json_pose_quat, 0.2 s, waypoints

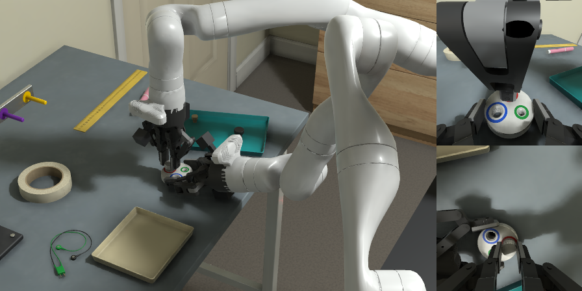R 653 27 851, 0 1 -100, 99 -11 0, 23. L 621 27 821, 93 -1 -37, -1 -100 0, 69. Camera -96 1053 1813, 42 -69 -59, -85 -52 0
{"right": {"position": [0.653, 0.027, 0.851], "rotation": [0.003, -0.744, -0.669, -0.002], "gripper": 0.023}, "left": {"position": [0.621, 0.027, 0.821], "rotation": [0.002, 0.826, -0.003, 0.563], "gripper": 0.069}}

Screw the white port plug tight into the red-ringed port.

{"right": {"rotation": [0.002, -0.814, -0.580, -0.002], "gripper": 0.015}, "left": {"position": [0.621, 0.028, 0.821], "rotation": [0.002, 0.826, -0.002, 0.563], "gripper": 0.060}}
